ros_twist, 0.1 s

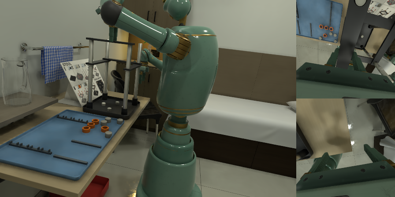R 330 -347 899, 0 0 -100, 0 -100 0, 110. L 419 117 1201, 0 -1 -100, -2 -100 1, 41. Base. Camera 24 1171 1231, 15 -94 -29, -98 -19 11

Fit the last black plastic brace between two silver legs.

right_twist: {linear: {x: 0.000, y: 0.000, z: 0.000}, angular: {x: 0.00, y: 0.00, z: 0.00}}
right_gripper: {position: 0.110}
left_twist: {linear: {x: -0.002, y: 0.002, z: -0.034}, angular: {x: 0.00, y: 0.00, z: 0.00}}
left_gripper: {position: 0.002}
cmd_vel: {linear: {x: 0.000, y: 0.000}, angular: {z: 0.00}}
